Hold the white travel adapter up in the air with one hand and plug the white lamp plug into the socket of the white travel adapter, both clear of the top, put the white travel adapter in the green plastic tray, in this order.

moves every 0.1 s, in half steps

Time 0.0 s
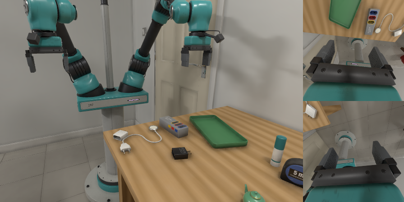C517 R410520411500600500408500460094 L545518439500600500408500460094

R500500500500500500460 L500500500500500500468
R502502501500500500460 L488508497500490500500
R504502499500502500460 L468518489500476500500
R507504498 L448530479500462500500
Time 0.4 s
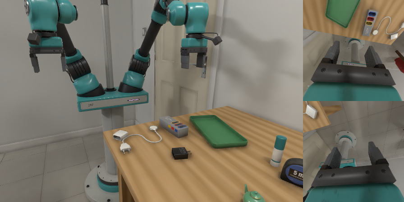C517 R410520411499600500408500461070 L540520437500600500414500449065

R507504498 L435538474500450500500
R507504498 L425546471500442500500
R506504500500502500500 L423544470500442500500
R506504500 L423544470500442500500
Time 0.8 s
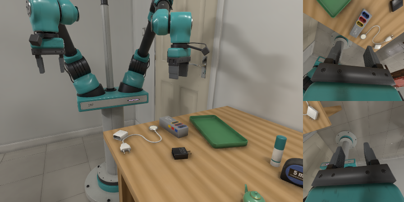C517 R412521410499600500407500462053 L524530431500600501442500418062

R507504498500502500500 L423546470498440499500
R507504498 L422546468498440501500
R507504498 L424544468499440502500
R506504500500502500500 L423544470500442500500
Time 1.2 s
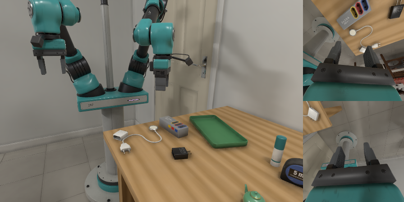C517 R413522410499600500407500463053 L507540424500600500484500401062

R506504500 L423546470500440500500
R507504498 L425544471500440500500
R507504498501502498500 L423544470498440499500
R507504498 L423544470498442499500
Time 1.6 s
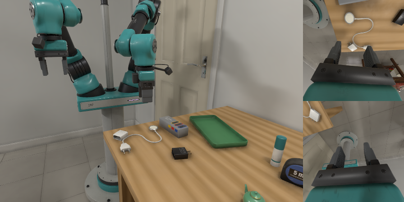C517 R415523410500600501407500464053 L491549418500600500528500404062

R507504498498502499500 L421546470499442502500
R507504498 L427550471499444502500
R506502500500502500500 L432552475498448499500
R507504498 L440562477500454500500
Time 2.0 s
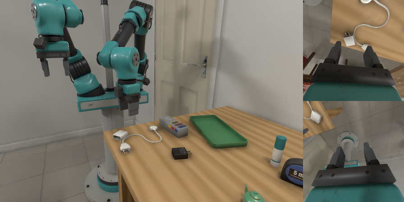C517 R416523409500600500406500465053 L475561412500600500564500423062

R507504498500502500500 L453566481500466500500
R507506498 L468560487500476500500
R506504500500502500500 L477544492498484499500
R504502499 L489526495498492501500
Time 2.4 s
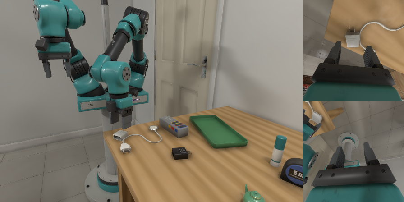C517 R418524409500600500406500467053 L469572410500600500576500435062

L494514498
hold
hold
hold
L499516502
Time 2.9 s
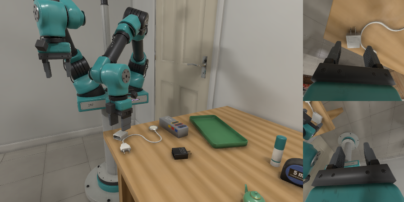C517 R418524409500600500406500467053 L468573410500600500576500435062

L501534502
L502542501
L500536500
L500528500
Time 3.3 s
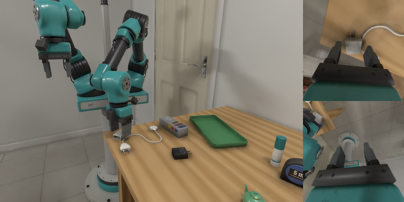C517 R418524409500600500406500467053 L468581410500600500576500435062

L502520501
L500512500
hold
hold
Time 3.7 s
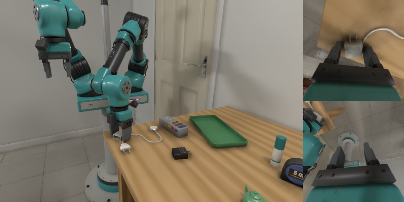C517 R418524409500600500406500467053 L468583410500600500576500435062

hold
L500500500500500500460
L500500500500500500460
L500500500500500500460
L500500500500500500460
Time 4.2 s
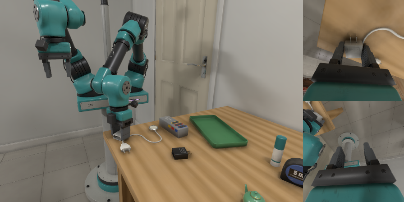C517 R418524409500600500406500467053 L468583410500600500576500435044

L500500500500500500490
L500500500500500500490
L500500500500500500490
L500500500500500500490
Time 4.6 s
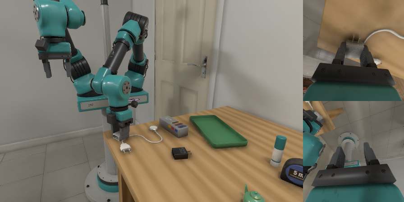C517 R418524409500600500406500467053 L468583410500600500576500435039

hold
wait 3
R511508497 L504480501501502502500
R522518494 L508460500501506504500
R529522493 L513440497500510506500
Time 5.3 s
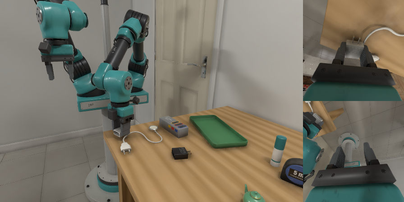C517 R421527408500600500406500467053 L469578410498600500574502433039

R531522494 L519430497501516513500
R537526494 L536434498502528523500
R542532491 L552452498504540532500
R547534488 L559466496500546537500
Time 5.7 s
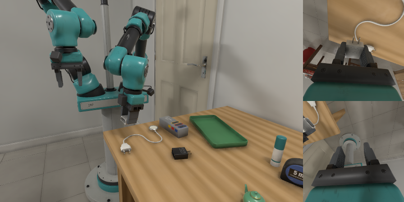C517 R429533406500600500406500467053 L478565409479598504555515418039

R544532490 L559478496494546538500
R544532490 L558484493487544538500
R544532490 L556484493481542538500
R544532490 L554484494473540536500
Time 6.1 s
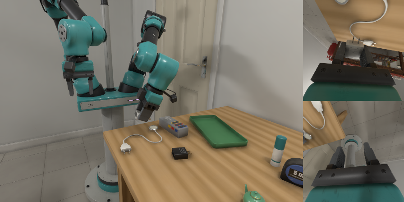C517 R439540404500600500406500467053 L490561408454589504521515403039

R546534490 L554484494467538536500
R544534490 L552484494463536535500
R544534490 L552486494460532532500
R544532490 L550484493457530529500
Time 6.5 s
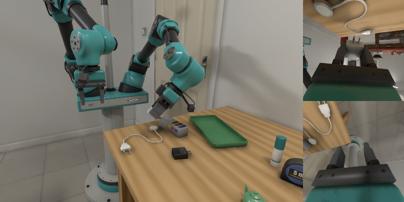C517 R449547402500600500406500467053 L502558406433574494495488401039

R544532490 L548486493453526526500
R544532490 L548486493450522523500
R544534491 L546486492448520523500
R542534491 L546484492445518520500
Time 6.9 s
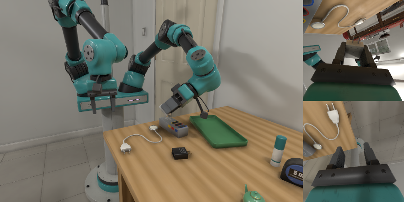C517 R458555400500600500406500467053 L512555404419556481484450415039

R540534490 L546484492443514517500
R538534492 L544486491442510513500
R536536491 L546488492441508511500
R531536492 L543486493440506508500
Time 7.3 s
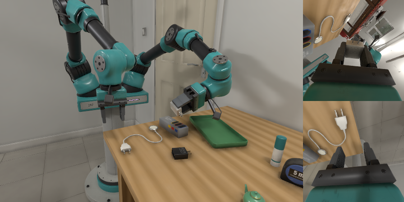C517 R466562398500600500406500467053 L522551403413537467485417446039

R527536493 L543486493440504506500
R522538496 L541484493439500504500
R520536495 L541486493439498502500
R516532496 L543486493439496502500
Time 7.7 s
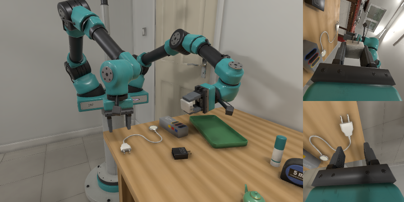C517 R471570397500600500406500467053 L531548401413517454487402488039

R511526497 L541486495441496502500
R509520496 L532488496452498501500
R509518498 L523492498466498501500
R506510500 L511496499481498501500
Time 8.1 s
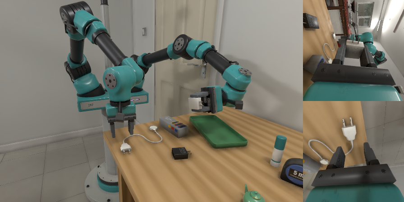C517 R473575396500600500406500467053 L537546400414501450488403519039

hold
hold
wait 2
R502518501500502500500
R506536500500504500500
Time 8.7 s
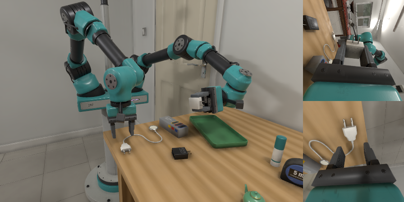C517 R473576396500600500406500467053 L537546400414500450488403521039

R504542499
R502536501
R502530501
R502522501
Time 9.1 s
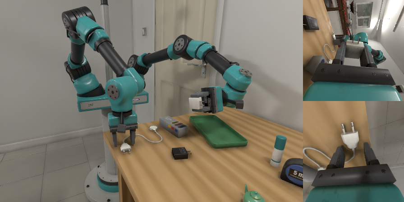C517 R474584396500600500405500468053 L537546400414500450488403520039

R500512500
hold
hold
R500500500500500500460
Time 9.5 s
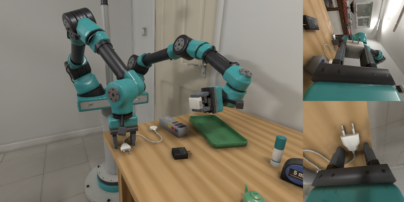C517 R474585396500600500405500468053 L537546400414500450488403520039

R500500500500500500460
R500500500500500500460
R500500500500500500460
hold
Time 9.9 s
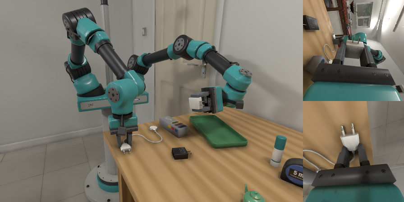C517 R474585396500600500405500468025 L537546400414500450488403520039

hold
hold
hold
R504484501501500496500
R509466505503498490500
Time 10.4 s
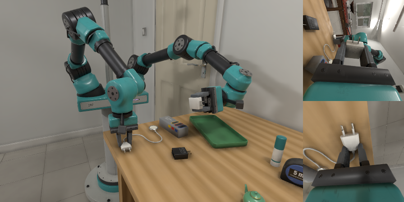C517 R475583396502600501405502468025 L537546400414500450488403520039

R516450509504496487500
R525444513505496481500
R536446518510494472500
R545456525513490462500
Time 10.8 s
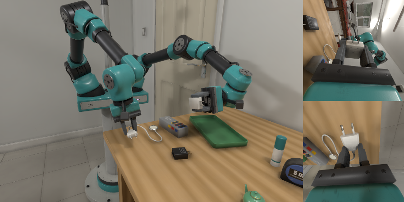C517 R481572400519598506409520465025 L537546400414500450488403520039

R550466529514490456500
R550478530514490456500
R552482531515488454500
R550480530515488454500
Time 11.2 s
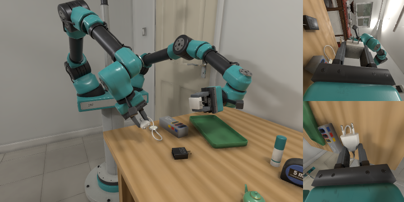C517 R492567406548586518423551462025 L537546400414500450488403520039

R550480530517490455500
R550480530517490455500
R548480530515490454500
R546478529515488454500
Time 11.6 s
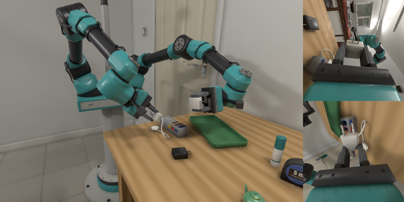C517 R503562413571563531447577464025 L537546400414500450488403520039

R548478530515488454500
R548478530515490454500
R544478529515490454500
R544478529515488454500
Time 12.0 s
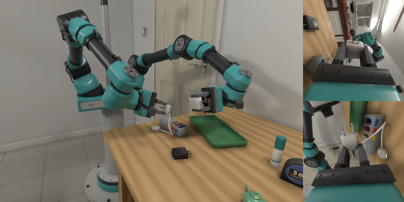C517 R513557419584533542478593470025 L537546400414500450488403520039

R546476527515488454500
R545478525514490456500
R544482512512492466500
R542486499509494475500
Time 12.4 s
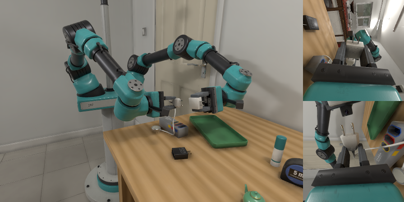C517 R523552423587506550506597477025 L537546400414500450488403520039

R533492495506496485500
R522496496
R511498497501500496500
hold
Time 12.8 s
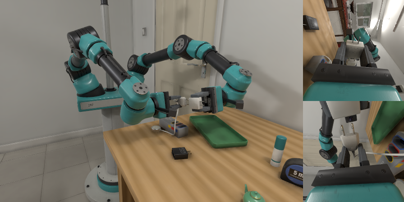C517 R527552422586500551512597480025 L537546400414500450488403520039

hold
R499500502
hold
hold
hold
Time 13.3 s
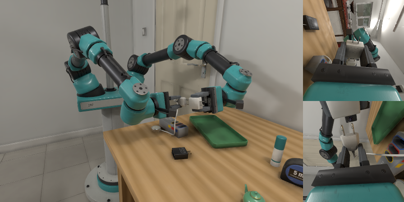C517 R527552422586500550512597480025 L537546400414500450488403520039

hold
hold
R506502493
R512502487498498499500
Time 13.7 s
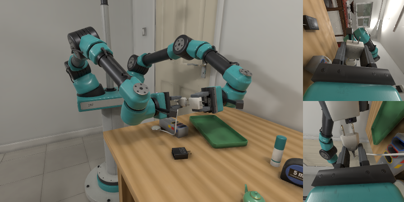C517 R527552421586500551512597480025 L537546400414500450488403520039

R512500487499498498500
R512498487
R511496484
R508496486
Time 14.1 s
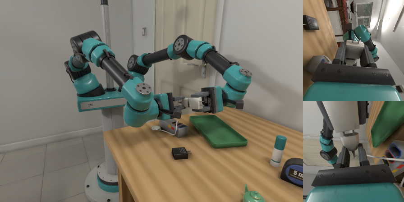C517 R530551418586499551513597479025 L537546400414500450488403520039

R505498491
hold
hold
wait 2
R502498499
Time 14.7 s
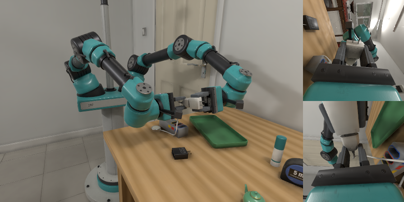C517 R530551417586499551513597479025 L537546400414500450488403520039

R504498495
R507498491
R505498491
R505498491
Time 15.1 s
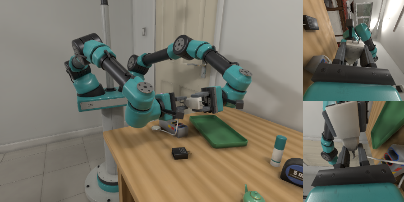C517 R531551416586499551513597479025 L537546400414500450488403520039

R507498490
R507496490
R508496488 L499502502500502500500
R508496486
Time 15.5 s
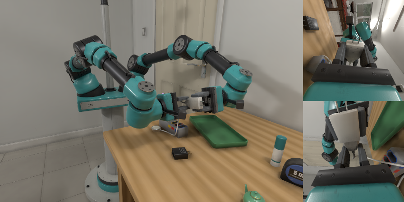C517 R533550414586499552514597479025 L537546400414500449488403521039

R508496486
R508494486
R508496486
R506496485 L495502505
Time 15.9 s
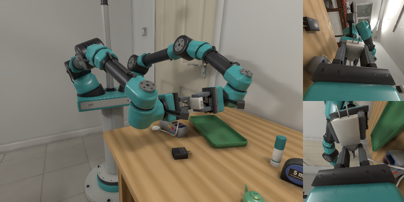C517 R534550412585499552514597479025 L538546400414500449488403521039

R506496487
R505496489500504500500
hold
R501498496
